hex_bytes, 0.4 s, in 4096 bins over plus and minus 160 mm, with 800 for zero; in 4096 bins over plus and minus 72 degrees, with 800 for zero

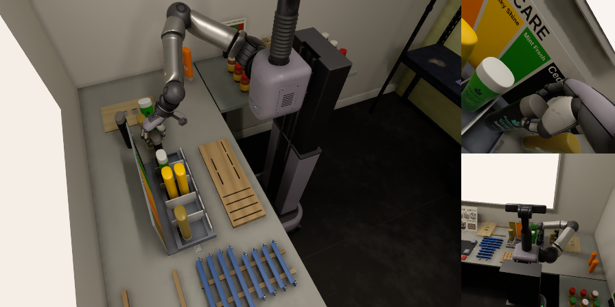R -259 790 657, -1 100 0, -92 -1 -39, 28, tips 13 19 104, 20 59 105, 6 60 105, -8 36 46. Base. Camera 955, 1 80 60, 100 -1 0

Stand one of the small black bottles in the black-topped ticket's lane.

802805886800800800D70800800800800800800800800800800800800800800800
